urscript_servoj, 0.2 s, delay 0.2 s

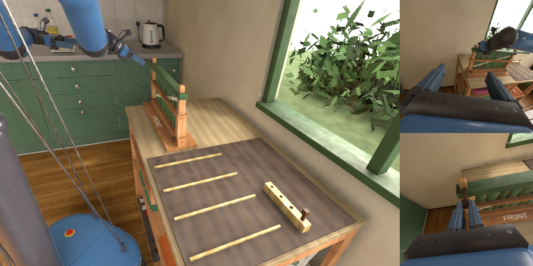R joints -43 41 51 -55 -85 -96, 646 70 264, 63 -52 -57, -64 -77 0, 15. L joints 50 25 71 83 -107 94, 528 418 319, 54 -83 -14, -84 -55 0, 94. Torso joints 804. Base. Camera -319 -737 589, 78 35 -52, 45 -89 7
servoj([-0.7575, 0.7174, 0.8865, -0.9580, -1.4883, -1.6691]) # right
rq_move(215) # right
servoj([0.8699, 0.4381, 1.2370, 1.4526, -1.8749, 1.6370]) # left
rq_move(0) # left
set_torso([0.804])
set_base([0.000, 0.000, 0.0000])

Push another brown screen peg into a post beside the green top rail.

servoj([-0.7392, 0.7239, 0.8745, -0.9569, -1.4697, -1.6746]) # right
rq_move(254) # right
set_base([0.000, 0.000, 0.0003])
